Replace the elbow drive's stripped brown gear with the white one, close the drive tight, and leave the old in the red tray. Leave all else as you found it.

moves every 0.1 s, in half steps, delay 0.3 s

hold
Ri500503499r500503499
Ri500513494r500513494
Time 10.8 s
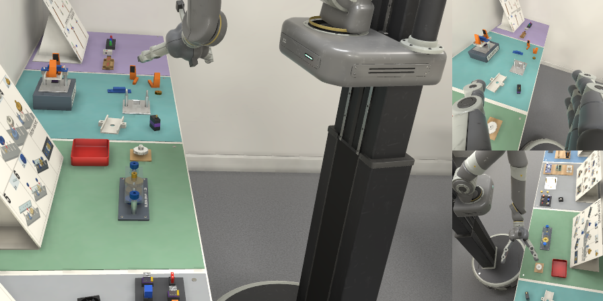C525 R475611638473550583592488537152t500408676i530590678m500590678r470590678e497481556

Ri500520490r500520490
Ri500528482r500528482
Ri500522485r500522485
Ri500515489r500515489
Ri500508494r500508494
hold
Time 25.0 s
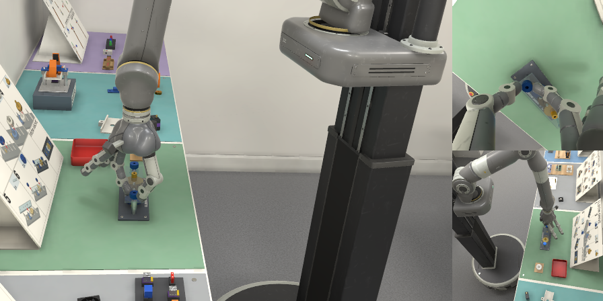C525 R462665541501600500416500555019t500477677i530625657m500519679r470625657e487501546

R500500498500400500500i500493506r500492506
R500500498500390500500i500492506r500492506
R500500498500388500500t500513495i500492506r500492506
R500500498500390500500i500492506r500492505
R500500498500390500500i500492505r500492505
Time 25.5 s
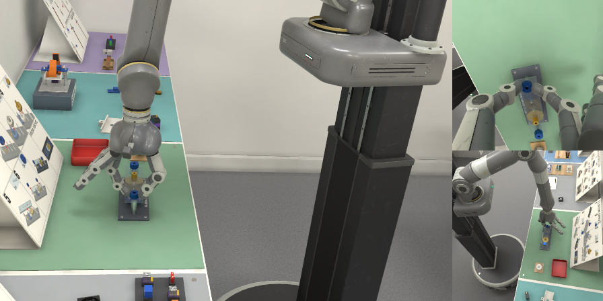C525 R462665541500600500400500501016t500478676i530618662m500517678r470617663e486501549

R500498498500390498500i500493505r500492505
R502498498500390498500i500496503r500492505
R502500500500390500500i500496502r500492505
R502500500500390500500i500501499r500492504
R502500500500390500500
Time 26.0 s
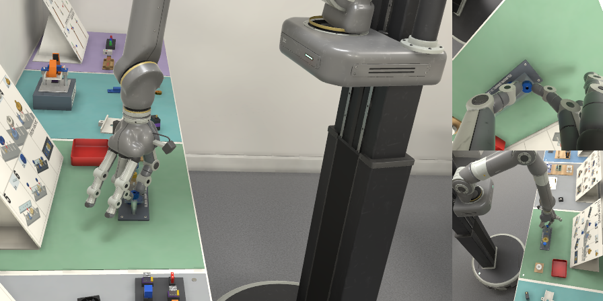C525 R462665541500600500463500407016t500478676i530607671m500517678r470605671e483501558

R502500500500392500500
R502498500500392500500r500497501
R502498502500390500500
R502500502500392500500
R502500502500394500500
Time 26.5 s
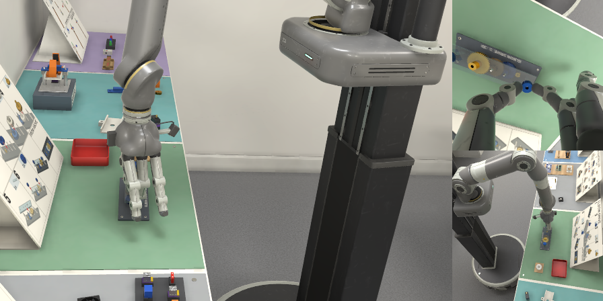C525 R462665541500600500556500417016t500478676i530602674m500517678r470596676e481502565

R502500502500398500500e493514540
R502500504500404500500
R500498504500406500500
R502500502500408500500e497512536
R500500502500412500500t500509497i500504497m500488496e495520552
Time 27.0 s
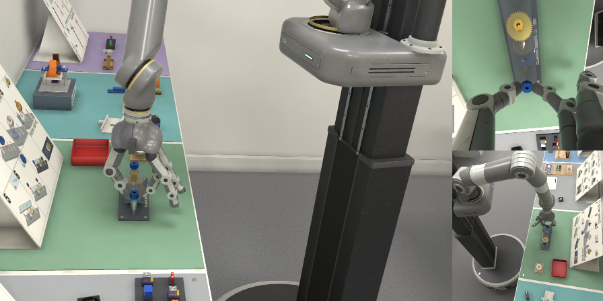C525 R463665541500600500600500507016t500478676i530602674m500517678r470594676e479505576

R500498504500426500500t500503499i500501499m500497499
R500500504500444500500t500499500i500501500m500501500
R500500502500470500500t500498500m500502500
Rt500497500m500503500
Rt500496500m500504500
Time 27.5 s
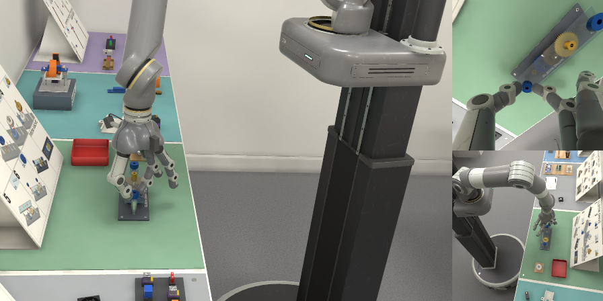C525 R463665541500600500556500583017t500477676i530599675m500518678r470594676e478509585

Ri500505497m500505500r500506497
Rt500498499i500504498
R500500500500506500500t500500499i500511493r500514492
R500498498500526500500i500510493r500519489
R500494496500552500500i500515489r500519488
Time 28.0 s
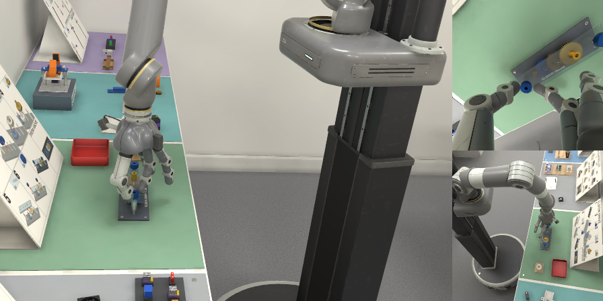C525 R463665542500600500549500587026t500473676i530603673m500522678r470595676e478509585

R500496498500576500500i500511491r500515489e505480454
R500500500500594500500i500509493r500509493e510468420
R498498498500602500500i500508493r500506495e512474428
R500498498500604500500i500505496r500504497
R500500502500608500500i500504497
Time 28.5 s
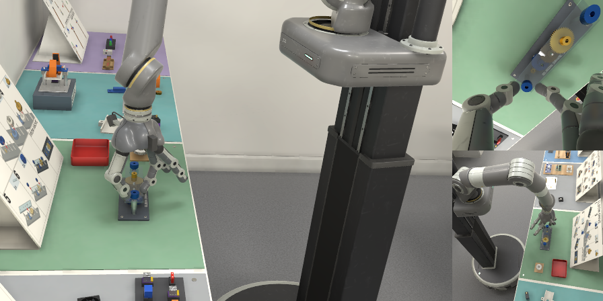C525 R463665541500600500584500555028t500473675i530618663m500524678r470619661e479504576

R500500502500610500500
R500500498500610500500
R500500498500610500500
R500500500500610500500
R500500502500610498500
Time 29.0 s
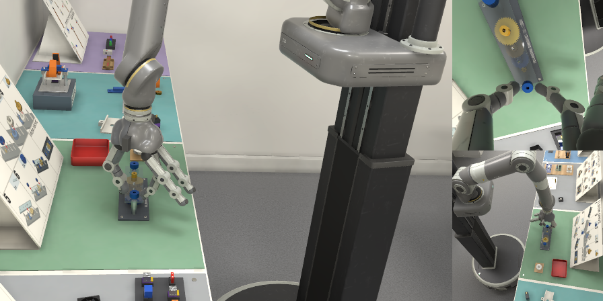C525 R462665541500600500593500464028t500473675i530624658m500524678r470625657e481501566

R500500500500610498500
R500498500500610500500
R500498500502610500500
R500500500500610500500
R500500500500608500500
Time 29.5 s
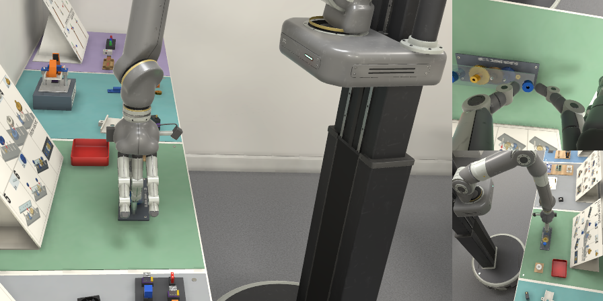C525 R462665541500600500512500401028t500473675i530624657m500524678r470625657e484500557

R500500502500610500500
R500500500500610500500
R500502500500608500500t500501500m500499500
R500504500500608500500i500499501m500496499
R500504500500608500500i500501500m500498500
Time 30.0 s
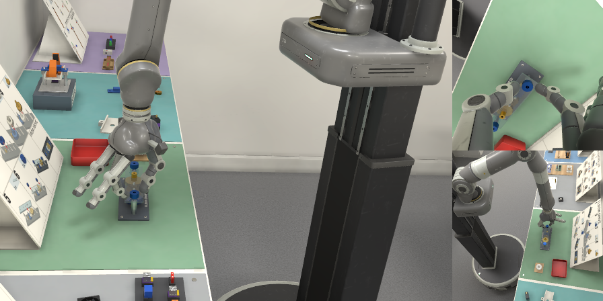C525 R462665541500600500418500443028t500473675i530624657m500524678r470625657e486500550

R500502500500590500500t500504500m500495500
R498500502500566500500
R498500502500536500500t500504500m500496500
R500500502500506502500t500499500m500495500
R500500500500478502500m500495500
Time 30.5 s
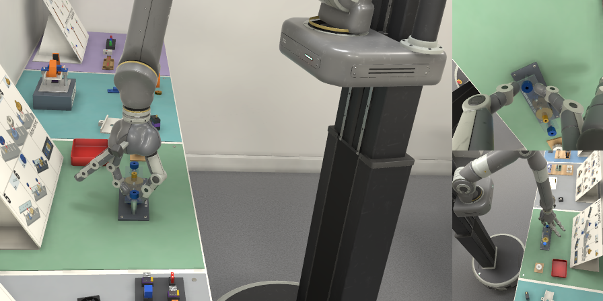C525 R462665541500600500409500540024t500474675i530626656m500522678r470625657e488501543

R498500500500454500500t500501500m500498499
R500500498500426500500t500507498i500498501m500493496r500498502
R500500498500402500500t500512497i500494505m500487494r500494505
R500500498500390500500t500513496i500491507m500484493r500491508
R500500498500390500500i500492506r500492507
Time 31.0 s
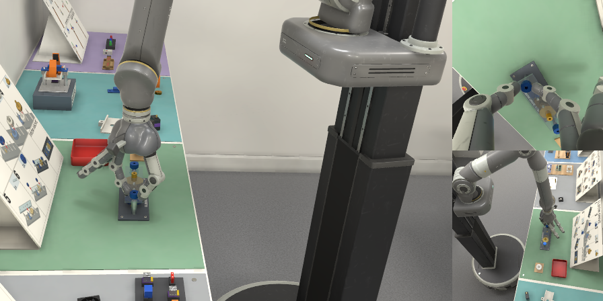C525 R462665541500600500408500539019t500475676i530624658m500517678r470625657e488501544

R500500500500390500500i500495504m500484494r500492506
R500500500500390500500i500498501r500492506
R502500500500392500500r500494505
R502500500500392500500i500500499
R502500500502390500500
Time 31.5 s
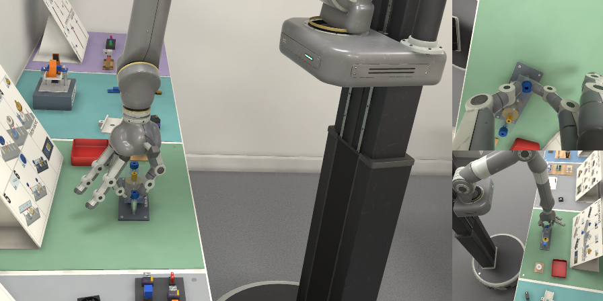C525 R462665541500600500419500441016t500478675i530609670m500517677r470615665e485501550

R502500500502390500500i500504498r500497502
R502500500500392500500r500496503
R502500502500392500500
R502500502500390500500r500499500
R502500502500390500500i500499500r500502498e491506534
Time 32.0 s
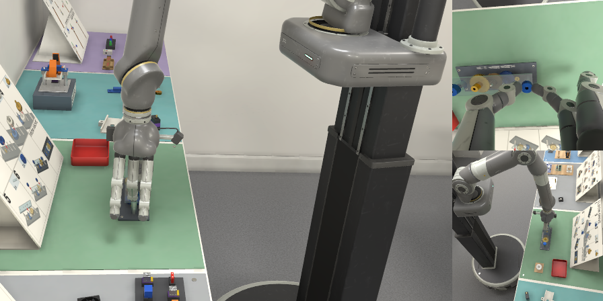C525 R462665541500600500514500401016t500478675i530603673m500517677r470608670e484501556

R502500502500390500500
R502500502500390500500i500498501
R500500502500394500500i500495503
R500500502500396500500
R500500502500398500500e491516552
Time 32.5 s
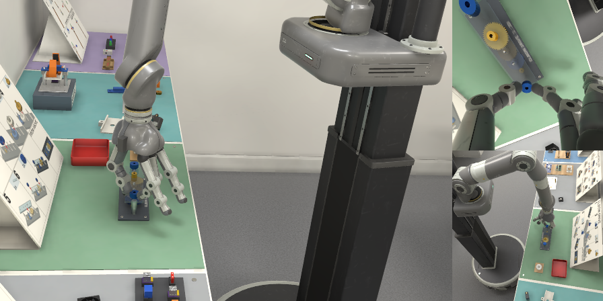C525 R463665541500600500594500466016t500478675i530606671m500517677r470602674e481502566

R500500502500404500500e490528574
R500500504500414500500t500506498m500490497r500504498e492528570
R500500502500430500500t500501500i500501500m500498500r500501500
R500500502500450500500t500499500m500502500
R500500500500476500500t500498500m500503500
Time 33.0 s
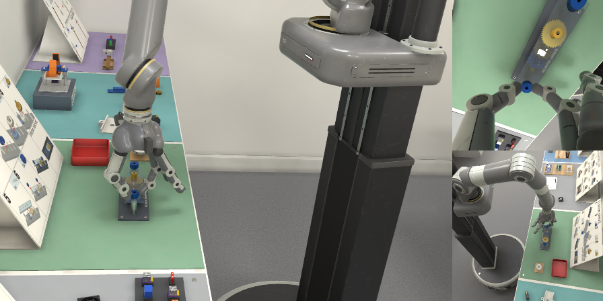C525 R463665541500600500579500561016t500478675i530602674m500517677r470602674e478507581

Rt500497500i500500499m500504500
Ri500502498m500503500
R500500500t500497500i500505497m500504500r500506497
R500500500500510500500t500499500r500510494
R500496500500532500500i500515490r500515490e500500504
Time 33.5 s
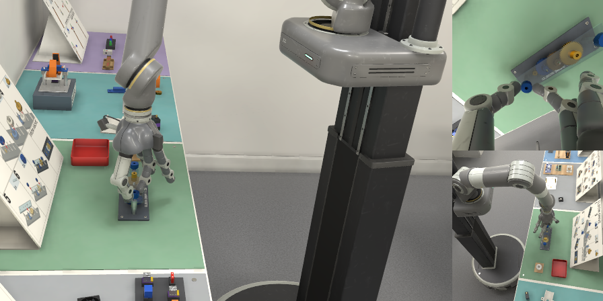C525 R463665542500600500549500587023t500474676i530601674m500520678r470600675e478508585

R500494498500556500500m500502500r500511492e504488486
R500498498500580500500i500515488r500509493e508472436
R500500496500596500500i500512490r500508493e512468414
R498498496500604500500i500510491r500510492
R498498502500606500500
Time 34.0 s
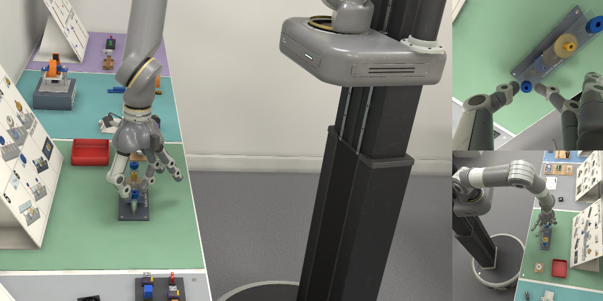C525 R463665542500600500575500567028t500473676i530612668m500524678r470614666e479506579

R500500504500608500500i500507494
R500500500500610500500i500507494r500501499
R500500498502610500500i500507494
R500500500502610500500
R500500500500610500500r500502498
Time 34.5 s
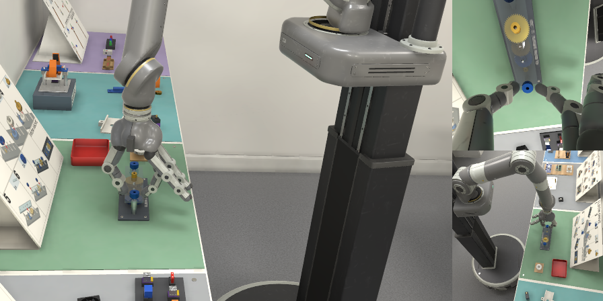C525 R462665541500600499598500481028t500473676i530618663m500524678r470625657e481502568

R500498500500610500500
R500498500500610500500
R500500500500608500500
R500500500500610500500
R500500500500610500500
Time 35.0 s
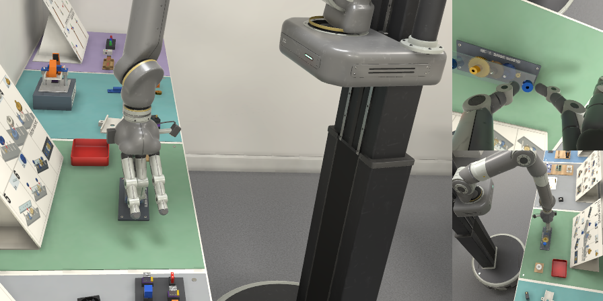C525 R462664541500600500529500404028t500473676i530624657m500524678r470623659e483500558

R500500500500610500500
R500500502500608500500
R500500502500608500500
R500502500500610500500t500501500r500502498
R500504500500610500500t500504499i500499500m500495499r500501499
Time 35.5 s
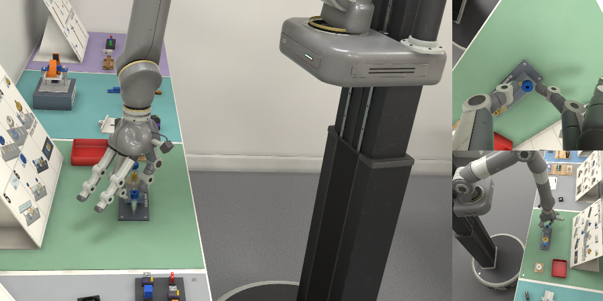C525 R462665541500600500421500438028t500473676i530624657m500524678r470623659e486500549

R500504500500606500500t500504500i500500499m500497500r500502498
R500502500500586500500t500505500m500496500
R498500502500560502500t500505500m500497501
R498500502500528502500t500499500m500496500
R498500500500500500500t500499500m500495500
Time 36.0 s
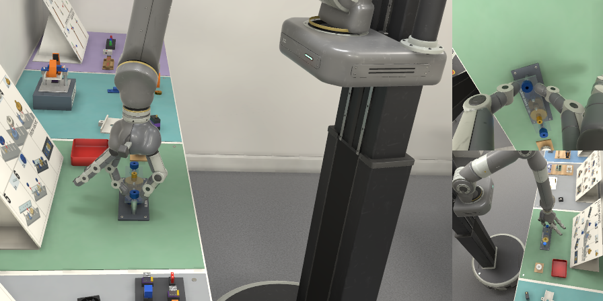C525 R462665541501600500407500537023t500476676i530620661m500522678r470622659e488501543

R498500500500472500500m500495500
R500500500500448500500m500499500
R500500500500420500500t500506498i500504496m500495498r500502498
R500500498500398500500t500510497i500501499m500488495r500498502
R500500498500390500500t500513495i500497503m500483492r500494505
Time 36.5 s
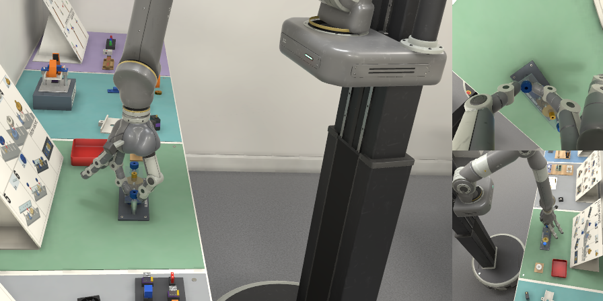C525 R462665541500600500409500542019t500475676i530619662m500517678r470622659e488501544

R502498498500390500500i500494504r500491507
R502498498500390500500t500512496i500494505m500483493r500491507
R502498498500392498500i500494504r500494504
R502498498500392498500i500492505r500497502
R502498500500390500500
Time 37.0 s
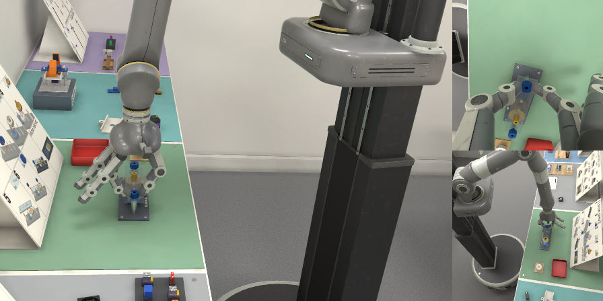C525 R462665541500600500410500456016t500477675i530615665m500517678r470616665e486500549

R502498500500390500500i500493504r500496502
R504498500500392500500i500493504
R504498502500390500500e497498518
R502498502500390500500i500495502r500495503
R502498502500392500500r500494503
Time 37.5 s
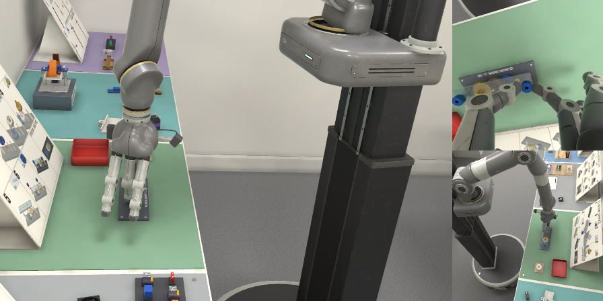C525 R462665541500600500507500400016t500478676i530604672m500517678r470607671e483501557

R502498504500390500500i500497501
R502498504500390500500i500496502
R502498504500392500500r500497501
R502498504500394500500r500496501
R500498504500394500500
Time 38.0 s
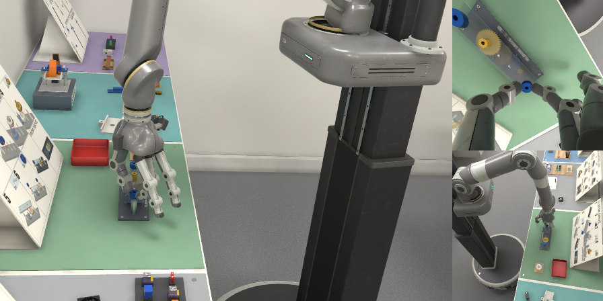C525 R463665541500600500587500450016t500478676i530598675m500517678r470600674e482502563

R500500504500398500500e492516554
R500500504500400500500t500510497m500484494r500499501e488530582
R498498504500414500500t500505499m500493498e492528574
R498498504498434500500t500499500m500501500r500501500
R500500502500462500500t500499500m500502500
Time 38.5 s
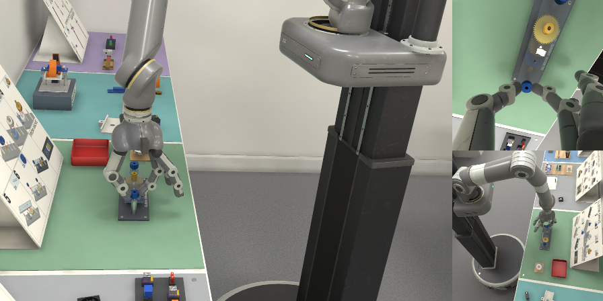C525 R463665541500600500587500550016t500478676i530595677m500517678r470595676e479505576

R500500500500488500500t500498500m500503500r500500499
Rt500497500m500504500
R502500500500500500500t500497499
Rr500501500
Ri500507496m500503500r500508497
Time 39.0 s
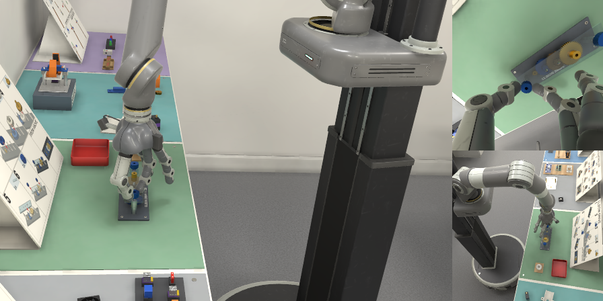C525 R462665542500600500549500587020t500475676i530595677m500519678r470595676e478509586

Rt500501500i500517491r500517491
R500498500500508500500t500501500i500523486r500520488
R498498498500530500500i500519488r500518488
R500498498500554500500i500514490m500501500r500513491
R500498500500578500500i500508493r500509493e506474444
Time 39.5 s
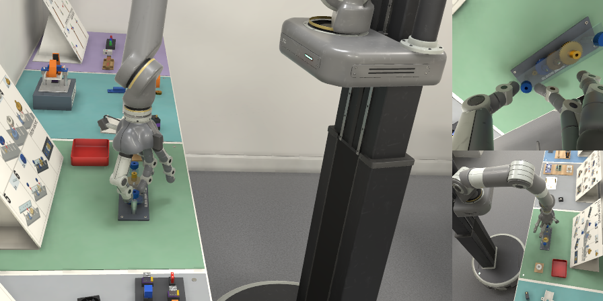C525 R463665542500600500550500586027t500473676i530605671m500523678r470606671e478508585

R500498500500594500500i500505496e511464412
R498498496500602502500i500504496r500502498
R500500500500606500500r500503497
R500500502500608500500r500504496
R498498500500610500500i500503497
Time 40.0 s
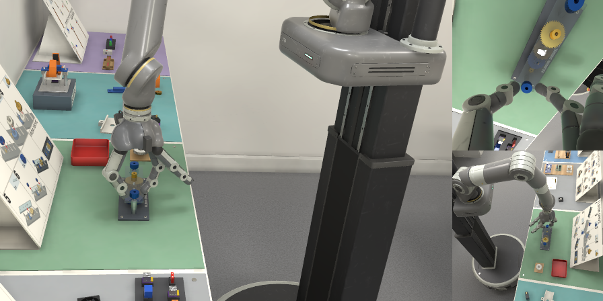C525 R463665541500600500590500545028t500473676i530620661m500524678r470622659e479504574

R500498498500610500500r500504496
R500500500500610500500
R500500502500610498500i500503497
R500500500500610498500
R500500498502610500500
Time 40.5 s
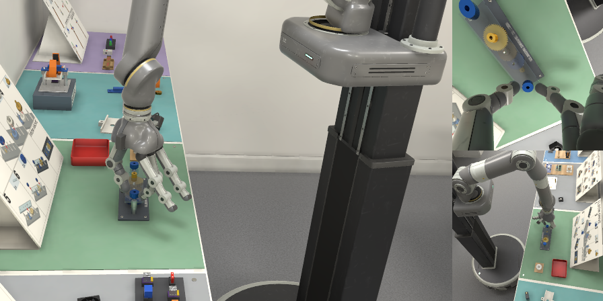C525 R462664541500600500582500443028t500473676i530621661m500524678r470622660e482501563

R500500500502610500500i500503497
R500500500500608500500
R500500502500608500500i500503497
R500498500500610500500i500506494
R500498500500610500500
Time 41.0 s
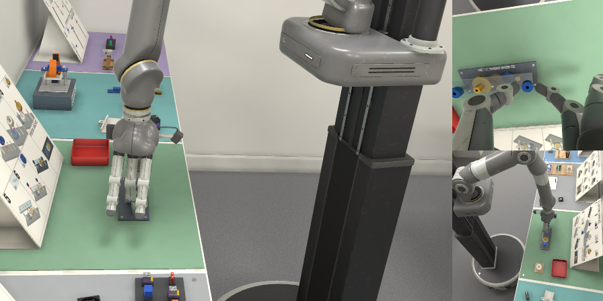C525 R462665541500600500488500401028t500473676i530619662m500524678r470622660e484500554

R500502500500610500500i500507494
R500502500500610500500t500502500m500498500r500503497
R500502500500608500500i500505496m500495499r500502498
R500502500500606500500i500503497m500498500r500503497
R500502502500588500500t500504500m500495500
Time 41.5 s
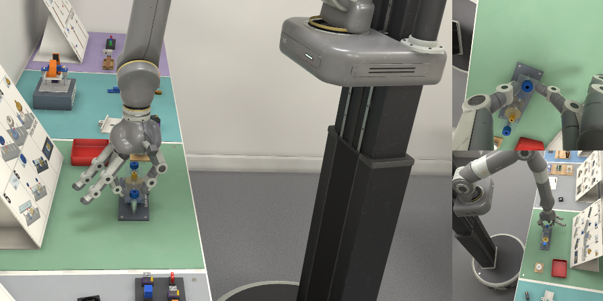C525 R462665541500600500406500465028t500473676i530619662m500524678r470622660e486500548

R498500502500564502500t500504500
R500500500500532502500t500499500m500495500
R498500502500502500500t500499500m500495500
R498500502500474500500t500502499m500498499
R500500500500452500500t500508498i500496504m500493497r500502498
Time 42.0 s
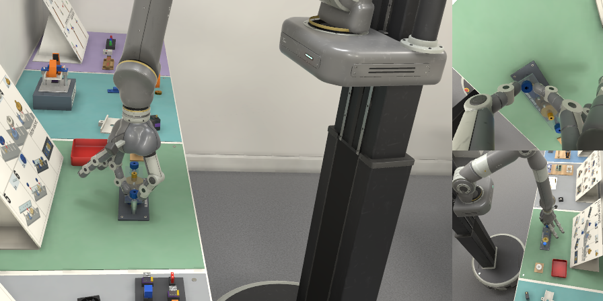C525 R462665541500600500414500552020t500476676i530625657m500520678r470621661e488501543

R500500498500424500500t500513496i500493506m500487494r500498502
R500500498500400500500t500513496i500493506m500484494r500494505
R500498498500390500500t500512496i500492506m500484494r500493506
R500498498500390500500i500492506r500492506
R500500498500392500500i500492506r500494504
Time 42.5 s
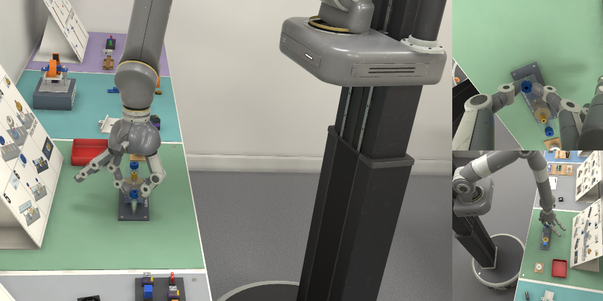C525 R462665541500600500402500521017t500477676i530622659m500517678r470619662e487500545

R502498498500390500500i500492505r500495503
R502498500500390500500i500492505r500496503
R502500500500390500500i500492505r500494503
R502500500500392500500i500492505
R502498500502392500500i500493504r500499500e497502518
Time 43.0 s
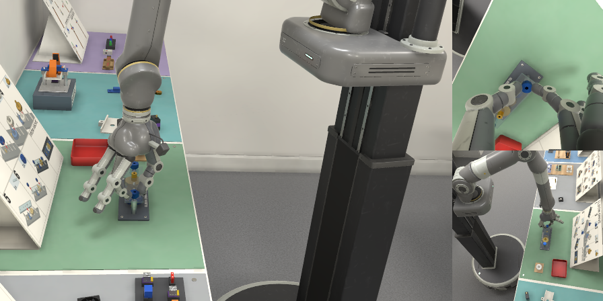C525 R462665541500600500436500424016t500478676i530610668m500517678r470609669e485500551

R502498500502390500500
R502500500500390500500e493502526
R502500502500392500500
R502500502500390500500i500498501
R502500502500390500500
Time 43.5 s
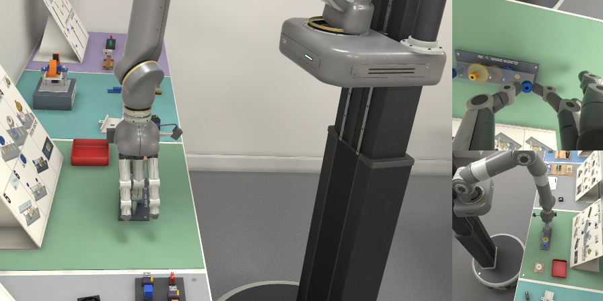C525 R462665541500600500537500407016t500478676i530600674m500517678r470600675e483501558

R502498502500392500500
R502498504500392500500
R500500504500394500500
R500500502500398500500e491516548
R502500502500400500500i500499500r500506497e488530578
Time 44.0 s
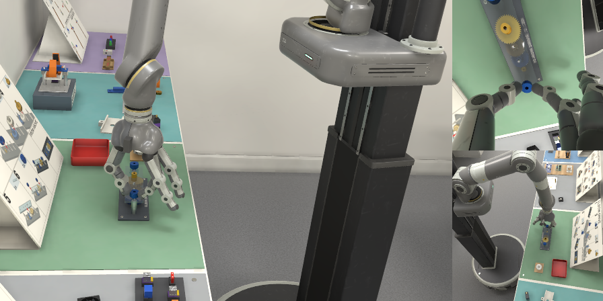C525 R463665541500600500600500499016t500478676i530598675m500517678r470601675e480503570

R500500504500412500500t500505498m500493497r500503498e492528574
R498500504500432500500t500499500i500501500m500501500r500499500
R500498502500458500500t500499500i500501500m500502500r500497502
Rt500498500m500503500r500499501
R500500502500498500500t500497500m500504500r500499501
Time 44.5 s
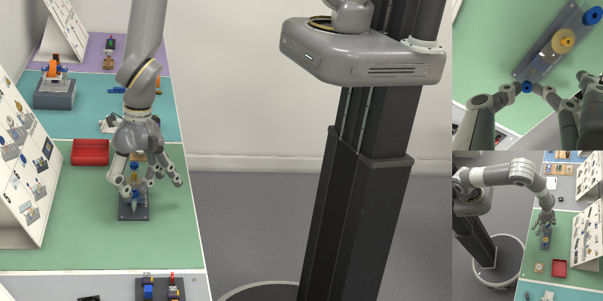C525 R463665541500600500565500576016t500477676i530597676m500517678r470604673e478508584

Rt500497500i500503498m500505500r500502499
Ri500505497r500503498
R500500498500516500500i500506497r500505497
R500498498500540500500t500501500i500514491r500508494e500500502
R500498498500566500500t500501500i500516490r500515490e503486474
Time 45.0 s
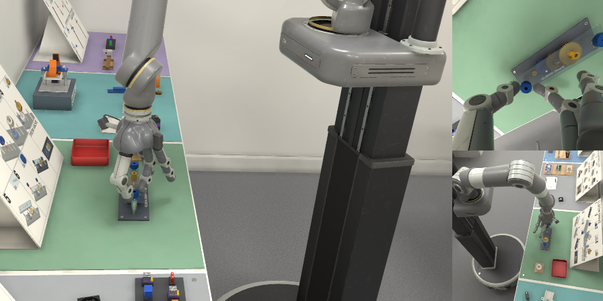C525 R463665542500600500549500587026t500473676i530599675m500522678r470603674e478508585

R502500498500588500500i500514490r500511492e510468424
R498498496500600500500i500512491r500517487e512468418
R498498498500604500500i500505496r500511491
R498500502500606500500r500509492
R500500502500608500500i500505496r500505496
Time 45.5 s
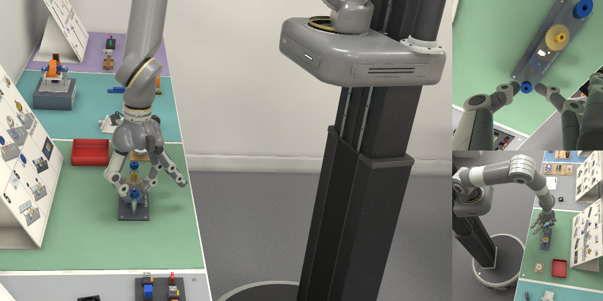C525 R463665542500600500584500554027t500473676i530617664m500524678r470612668e479505577

R500498498500612500500r500505496
R502500498500612500500
R502500500500610500500i500502498
R500502500502610500500
R500502500502610500500t500502500m500498500
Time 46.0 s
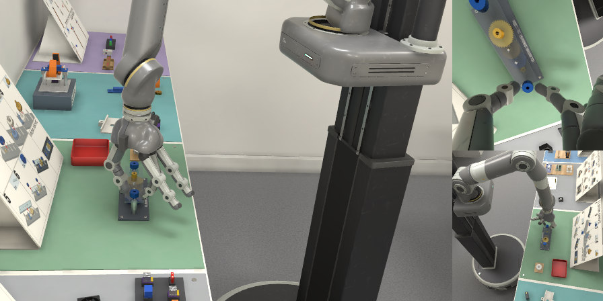C525 R462664541500600500583500444027t500473676i530623659m500524678r470622659e482501562

R500502500500610500500t500505499i500501499m500493498r500498502
R498500500500602500500t500505500i500503498m500495500r500500499
R498500500500580500500t500505500m500496500
R500500498500552500500t500504500m500502501r500501499
Rt500502499i500501499m500497499r500502498
